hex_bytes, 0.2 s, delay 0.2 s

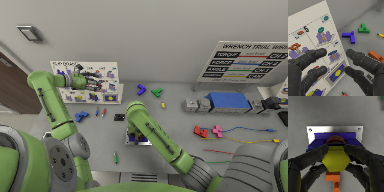R -32 660 192, -2 100 0, -100 -2 2, 23, tips 18 -19 146, 18 20 146, -18 21 146, -18 -20 145. L -264 525 444, 56 64 53, 68 0 -73, 33, tips 19 24 146, 18 -24 147, -18 -24 147, -18 24 147. Base. Head 2 57. Camera 763, 0 84 55, 100 0 0

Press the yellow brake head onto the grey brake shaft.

7FA7FA7B2800800800F058008008008008008008008008008008008007FE7F9805800800800BD3800800800800800800800800800800800800800800800800800
